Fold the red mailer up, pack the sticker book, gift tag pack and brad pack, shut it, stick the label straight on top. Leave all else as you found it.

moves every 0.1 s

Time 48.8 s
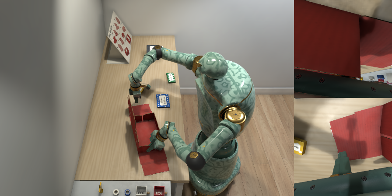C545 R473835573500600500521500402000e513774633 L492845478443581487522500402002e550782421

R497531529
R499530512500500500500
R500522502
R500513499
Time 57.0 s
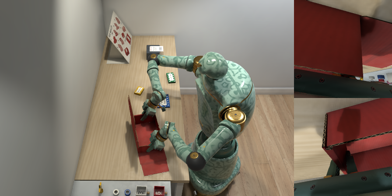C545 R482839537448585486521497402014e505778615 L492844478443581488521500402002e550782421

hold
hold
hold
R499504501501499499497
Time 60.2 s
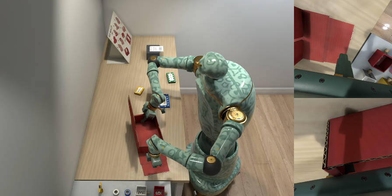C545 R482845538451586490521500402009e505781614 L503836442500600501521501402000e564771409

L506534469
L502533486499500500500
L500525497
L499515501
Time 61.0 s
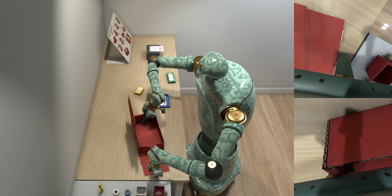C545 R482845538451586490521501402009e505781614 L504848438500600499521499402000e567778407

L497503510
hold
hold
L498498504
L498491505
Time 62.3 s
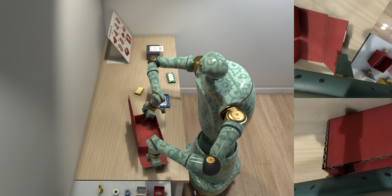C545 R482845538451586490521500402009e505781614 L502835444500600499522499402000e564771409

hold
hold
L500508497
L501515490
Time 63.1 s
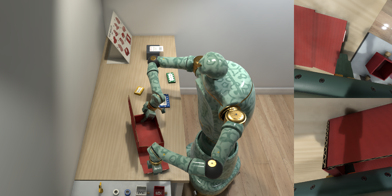C545 R482845538451586489521500402009e505781614 L503844438500600500521500402000e567776407

L501513495
L499508501501500500500
L498504505504500500500
L497502507508500501500
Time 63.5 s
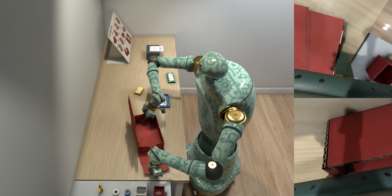C545 R482845538451586489521500402009e505781614 L504848438500600502521502402000e567778407

L497498507516500503500
L498494506523500505500e520505490
L498491506524500505500e519504491
L497489508521500505500
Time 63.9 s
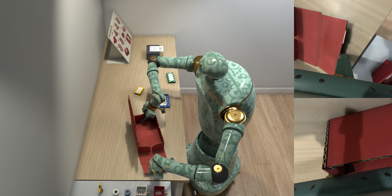C545 R482845538451586490521500402009e505781614 L503845441494595530520531407000e574780404

L497488510518500504500
L497488512517500503500
L496490515517500503500
L495492518518500504500
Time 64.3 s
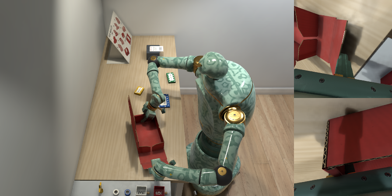C545 R482845538451586490521500402009e505781614 L502840445489584554518555418000e578783402

L495498519516499503500
L495505519513500502500
L495512519509500502500
L495517521506500501500
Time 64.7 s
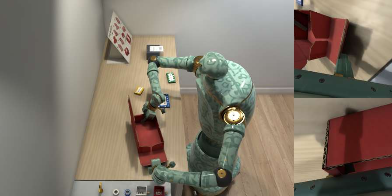C545 R482845538451586490521500402009e505781614 L501840451484571568515570430000e578787403

L496518522
L496509513501500500500
L498496508502500501500
L498486507504500501500
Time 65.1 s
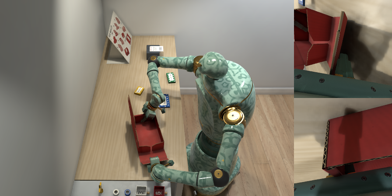C545 R482845538451586489521500402009e505781614 L499844458484569571515573433000e576790405

L497482509505500500500
L497482512504500500520
L496485512503500501500
L497489511501500501540
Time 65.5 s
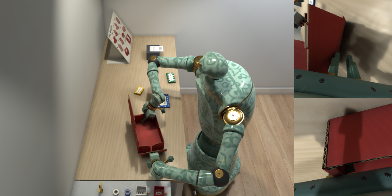C545 R482845538451586489521500402009e505781614 L498837462484564575514576437020e576789405

L497491510500500500500
L497491510500500500505e494494501
L496488511e494492501
L496485513500500500505
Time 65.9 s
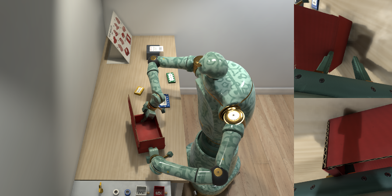C545 R482845538451586488522499402009e505781614 L497832467483565575514576437050e574787405

L496487516500497502500
L495492519499493506500
L495499521496489508500
L495505523494488509508
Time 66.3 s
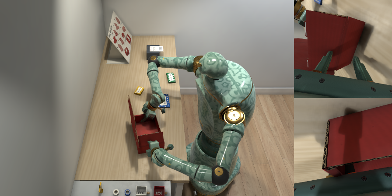C545 R482845538451586489521500402009e505781614 L496829474472565570514575436055e575785404

L495508523491490507500
L495510523488493505506
L496511519482495503500
L497510512476495502500
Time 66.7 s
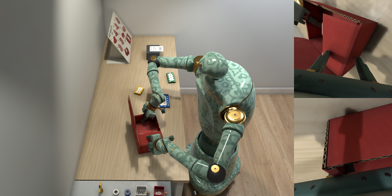C545 R482845538451586489521500402009e505781614 L494832483459573554516564425069e570782406

L498509506473495502500
L498510503473496501492
L498511501474497501500
L498510498476498502481
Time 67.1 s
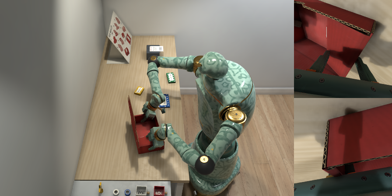C545 R482845538451586489521500402009e505781614 L494835485454587521520532408069e557776414

L499510495479498503500
L500510493481498503469e481491518
L500509492483499503500
L500509496487500503490
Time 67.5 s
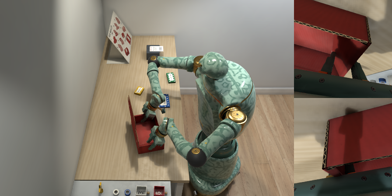C545 R482845538451586489521500402009e505781614 L494838482450586494522506403038e549772421

L500508494492500502490
L501507495498500500490
L501504494500500499471
L501503495
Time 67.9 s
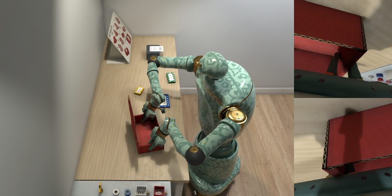C545 R482845538451586489521500402009e505781614 L494839480447584490522501402022e549773422

L500503495
hold
hold
hold
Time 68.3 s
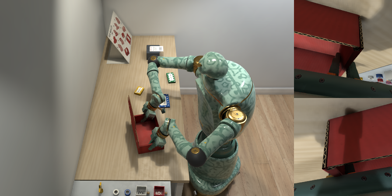C545 R482845538451586489521500402009e505781614 L495839480447585490522502402016e550773421

hold
hold
L499502500498500499513
L499502501498500499516
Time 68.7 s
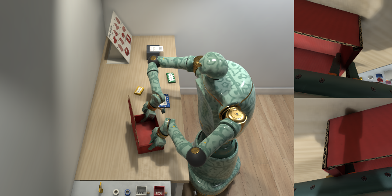C545 R482845538451586489521500402009e505781614 L495839479448585490522502402019e549773421

L499506502
L498510501498500499495
L499508500
L499503498500500500489
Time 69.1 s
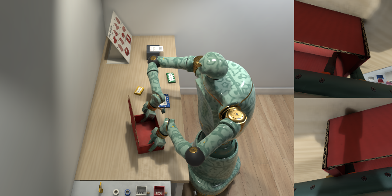C545 R482845538451586489521500402009e505781614 L494841480448585489522500402031e548774423

L500499498500500500500
L499498498500500500482
L499498498
L499498497500500499480
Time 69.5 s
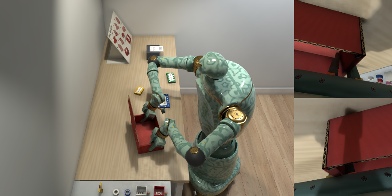C545 R482845538451586489521500402009e505781614 L495840480448585489522501402017e549774422

L499498498
L499498501
L499498500500501500500
hold
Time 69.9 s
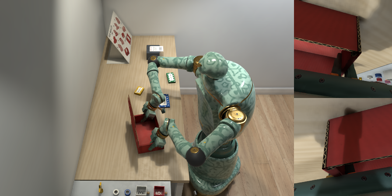C545 R482845538451586489521499402009e505781614 L495840479449585488522499402009e549773421

hold
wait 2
L499501500501500500507
L499503499
L500506499
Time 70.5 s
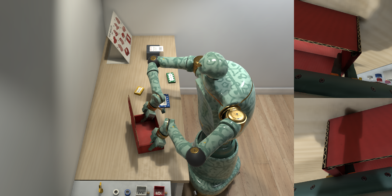C545 R482845538451586489521500402009e505781614 L495840479449585488522500402009e549773421

L500509499
L500512500
L500517500500500500507
L500520500
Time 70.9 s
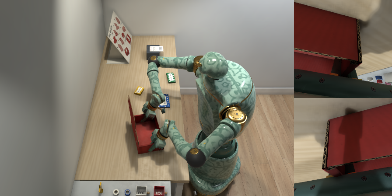C545 R482845538451586489521500402009e505781614 L495843479448584489522500402010e549775421

L499519500
L500516500
L499517499
hold
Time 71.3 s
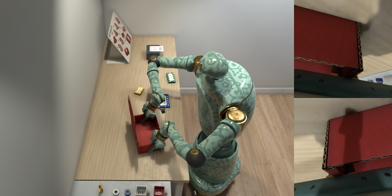C545 R482845538451586489521500402009e505781614 L495845479450586489522500402010e549776422

L498516499
hold
hold
hold
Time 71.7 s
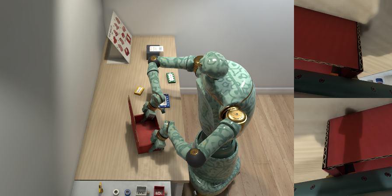C545 R482845538451586489521500402009e505781614 L495845479450586489522500402009e549776422

R498505500499500503490 L498507499499501502490
R498499500499500503521 L498499499499501502521
R498498501 L498497500
hold
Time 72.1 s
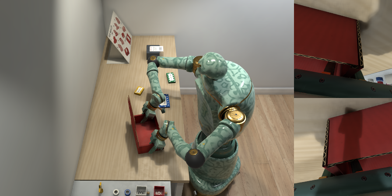C545 R482844538449586489521500402030e505781614 L494844479449585489522500402030e549776421

R499500500
Re500497499
hold
hold
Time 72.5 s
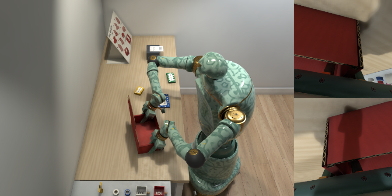C545 R482844538449585489521500402030e505780614 L494844479448585489521500402030e549776421

hold
hold
hold
L501500500
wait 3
R507485502 L508485501
R515469504 L515468503e503476496
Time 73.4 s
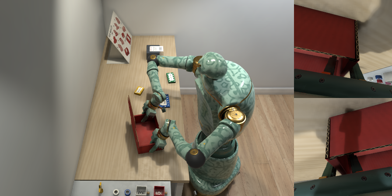C545 R484840538449585489521500402030e505778615 L496840479448585489521500402030e550775421

R520457505 L520457504
R521455505 L522455504
R518460504 L519461503
R514469503501500500500 L514470502
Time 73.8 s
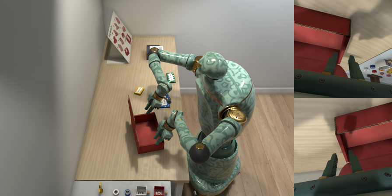C545 R492823541448585488521499402030e505766617 L505822481448585489521500402030e552762419

R508482502 L508483501
hold
R501499500 L501499500
hold
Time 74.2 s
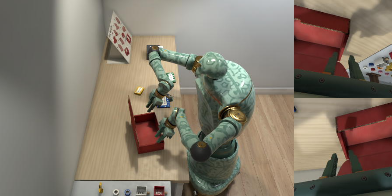C545 R493820541448585489521500402030e505763617 L506819481448585489521500402030e553758419

hold
B500505493
R500500500 B499514481
B498524467
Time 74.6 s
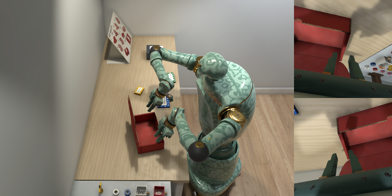C545 R494820542448585491518500402030e508762617 L505819482448585491518500402030e551758418

B497532455
B497540443
B498546434
B498551428
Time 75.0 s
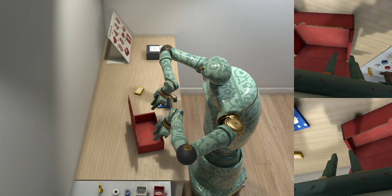C545 R501820547447585500500500400030e526763618 L501819485447585500500500400030e537758415

B498554424
B498554424
B498553425
B497549431
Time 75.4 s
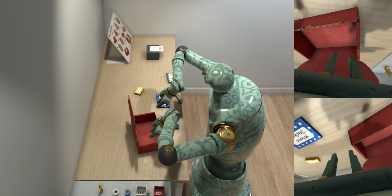C545 R511820550448585512478500402030e551763615 L497819490448585512478500402030e516758414

L500500500 B497542440
B498536449
B498528461
B499518474
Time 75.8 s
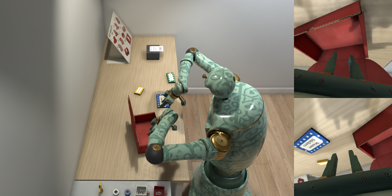C545 R517820552451585519465500406030e568763609 L495820494450585519465500406030e502758417

B499508488
hold
hold
hold
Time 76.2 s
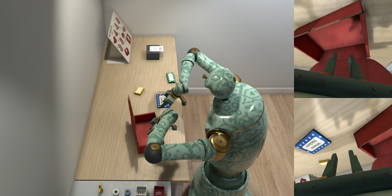C545 R518820552451585519464500407030e570763608 L495820495451585519464500407030e500758417

hold
hold
R501501507502489497540
R501503514505477493540
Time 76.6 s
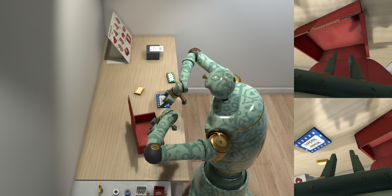C545 R518821554452586516474503403051e572764610 L495820495451585519464500407030e500758417

R502504519506469491540
R502505520506466491540
R502505520506465491535
R503505521507465490500
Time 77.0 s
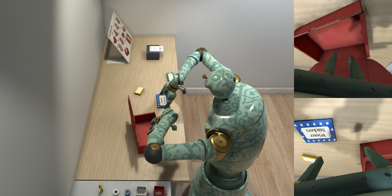C545 R518823562460591502524512404110e584769618 L495820495451585519464500407030e500758417

R503504521507465490500
R503504522507465490500
R503505522507465490500
R504505523507465491500
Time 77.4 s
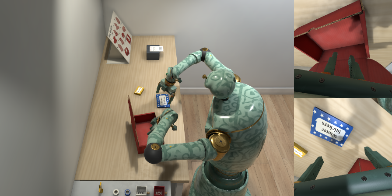C545 R519825572475597494570514430110e590771620 L495820495451585519464500407030e500758417

R504504523507465491500
R504504523507465490500
R503504523508465490500
R503504523507466491500
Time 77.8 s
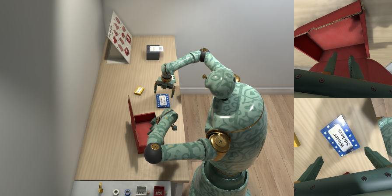C545 R521827582492600495597507476110e589772620 L495820495451585519464500407030e500758417

R503503520506471492500
R502502516505477494500
R501501509503487497500
R501500503
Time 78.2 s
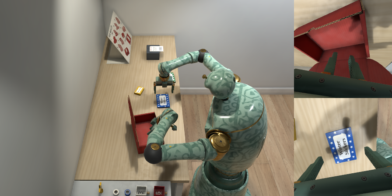C545 R521828588500600499600500504110e587773619 L495820495451585519464500407030e500758417

R501499500501500500500
hold
R500501499
R500509499
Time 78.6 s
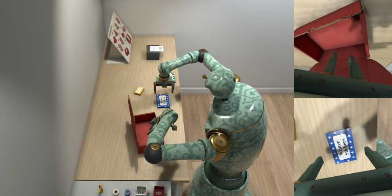C545 R521829587500600500600500503110e587773619 L495820495451585519464500407030e500758417

R499517497
R498523496500499500500
R498525496
R499527497
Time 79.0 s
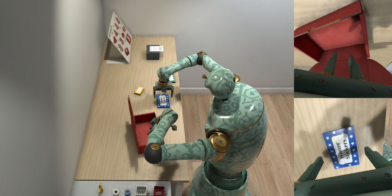C545 R520839586500600500600500504110e585777618 L495820495451585519464500407030e500758417

R500527498
R501522499
R501517499
R500509500
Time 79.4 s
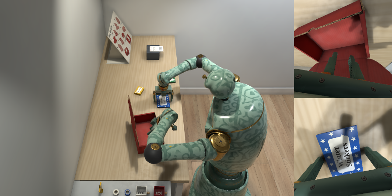C545 R520848586500600500600500504110e585783617 L495820495451585519464500407030e500758417

hold
hold
R501499500500500500471
hold
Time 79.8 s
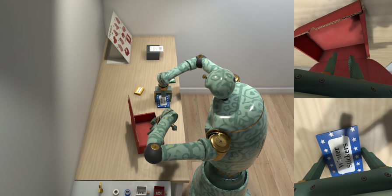C545 R520848586500600500600500504089e585783617 L495820495451585519464500407030e500758417

hold
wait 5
R502498499
hold
hold
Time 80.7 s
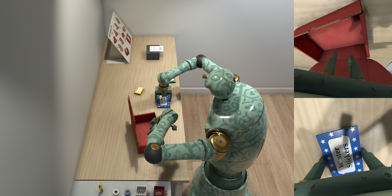C545 R521848586500600500600500504089e585783617 L495820495451585519464500407030e500758417

hold
R500479499 L502499477496500491500
R499459496500502500500 L505497454492499481500
R493452480500512500500 L507495439490499474500
